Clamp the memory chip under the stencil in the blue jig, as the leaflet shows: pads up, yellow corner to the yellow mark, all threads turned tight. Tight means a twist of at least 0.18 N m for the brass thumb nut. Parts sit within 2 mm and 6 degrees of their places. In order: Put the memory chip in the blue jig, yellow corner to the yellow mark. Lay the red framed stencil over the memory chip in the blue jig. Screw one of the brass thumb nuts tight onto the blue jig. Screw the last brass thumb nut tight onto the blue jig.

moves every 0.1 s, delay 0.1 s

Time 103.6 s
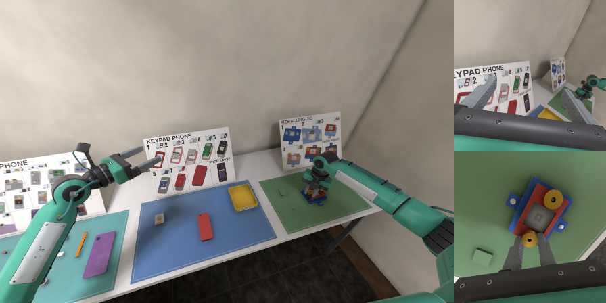C539 R598668373500600500574500433024e635604289 L432591359563508577577486438110e370636243

R499500503501558500500
R500500503501559500500
R501500503501558500500
R502500502501558500500
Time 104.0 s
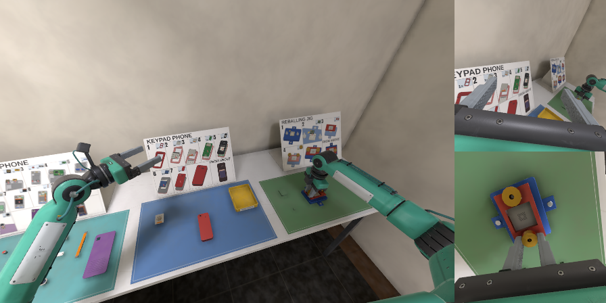C539 R598669374500600499500499400024e633608288 L432591359563508577577486438110e370636243

R502500502501558499500
R503500501501558499500e494509500
R503500500501559500500
R504500499501558500500
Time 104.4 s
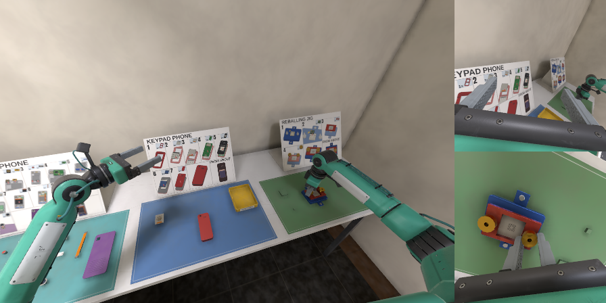C539 R598668375500600500425500433024e630613288 L432591359563508577577486438110e370635243

R504500498500558500500
R503500497500558500500
R503500496500556500500
R502500495500548500500
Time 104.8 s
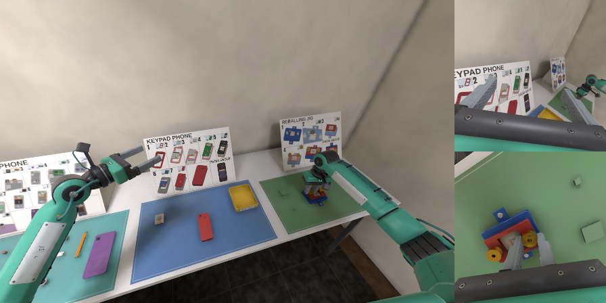C539 R600668376500600500401500512024e628617286 L432591359563508577577486438110e370635242

R501500495499540500500
R501500495499536500500
R501500495499534500500
R500500494499534500500
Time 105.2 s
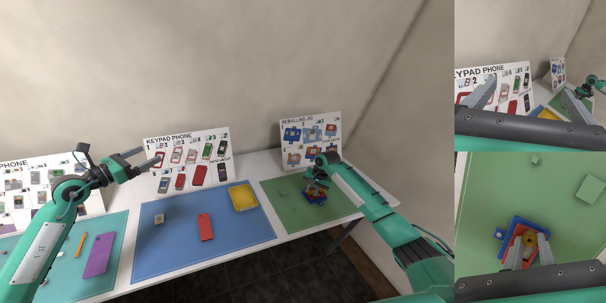C539 R600668375500600500427500568024e624622285 L432591359563508577577486438110e370635242

R500500494500534500500
R499500494500534500500
R499500494499534500500
R498500494499535500500
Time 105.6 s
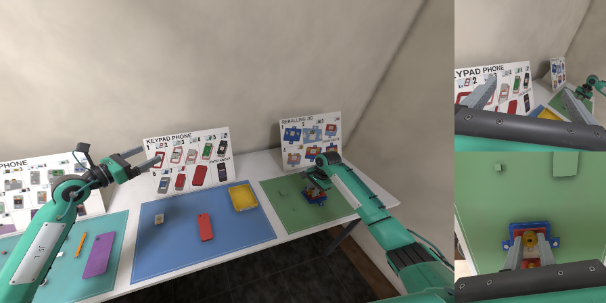C539 R601668374500600501468499595024e621626284 L432591359563508577577486438110e370635242

R498500494499534500500e490509500
R497500494499533500500
R497500494499534500500
R496500494499534500500
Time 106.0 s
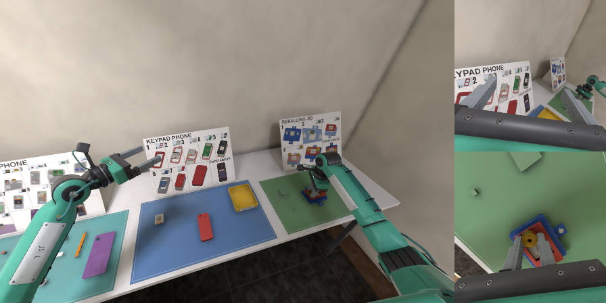C539 R601668374500600501517499599024e617630283 L432591359563508577577486438110e370635242

R496501494500534500500
R495501495500534500500
R495501495499532501500
R496501496499520501500
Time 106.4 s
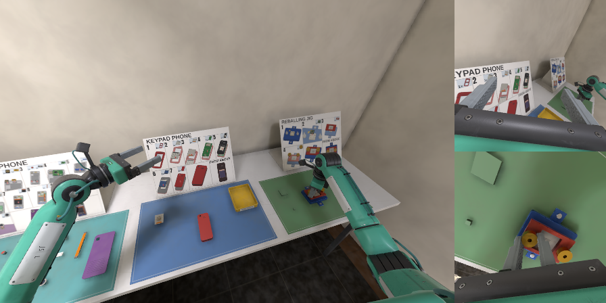C539 R600668373501600501563499578024e610635283 L432591359563508577577486438110e370635242

R496501496
hold
hold
R499499499500500500500
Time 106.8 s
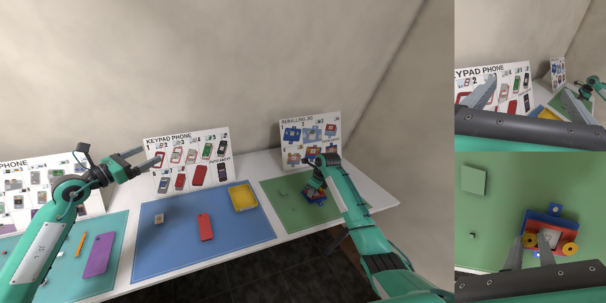C539 R600668373500600501576499565024e608637283 L432591359563508577577486438110e370635242

hold
hold
hold
R500499499
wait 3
R498500498500497500510
